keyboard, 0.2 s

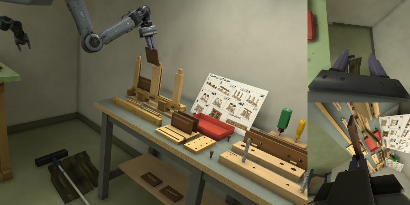R 18 233 1565, 36 91 -19, 85 -24 46, 8. L -937 414 2016, -6 79 61, 84 -30 46, 58. Base. Camera 1452, 4 34 94, 99 -12 0

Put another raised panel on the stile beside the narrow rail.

R> d45 r8 w5 k3 q5 j4 x8
